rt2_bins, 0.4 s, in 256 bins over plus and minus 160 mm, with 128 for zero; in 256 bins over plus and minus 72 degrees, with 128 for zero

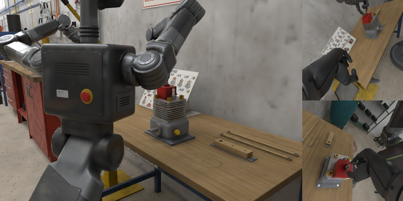R 410 -114 1046, 0 -1 -100, -73 -69 1, 14, tips 15 26 124, 15 68 126, 6 43 74, -10 40 66, -21 39 59. L 412 362 1113, 0 0 -100, -50 87 1, 12, tips 17 -28 106, 17 -67 108, 6 -43 74, -10 -40 66, -21 -39 59. Base. Camera -688 -572 1233, 87 42 -24, 43 -90 -1

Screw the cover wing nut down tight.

0 128 126 131 128 128 176 255 130 153 118 133 103 117 128 128 126 128 128 126 129 128 126 128 128 128 128 128 128 222 128 128 128 128 128 128 128 128 128 128 128 128 128 128 128 128 128 128
